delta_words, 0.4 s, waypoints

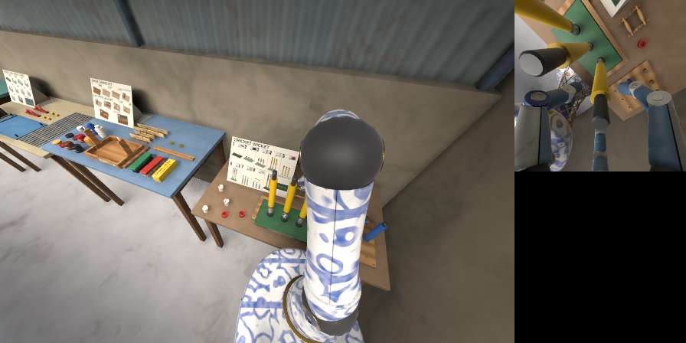R 229 569 412, -1 100 0, 100 1 -2, 61, tips 0 -38 146, 33 19 147, -34 20 147. Base. Camera 918, 0 75 66, 100 0 0

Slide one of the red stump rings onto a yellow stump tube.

R up 85 away 7 ccw 8 open 1t500500500i501500500m500500500 B500500500
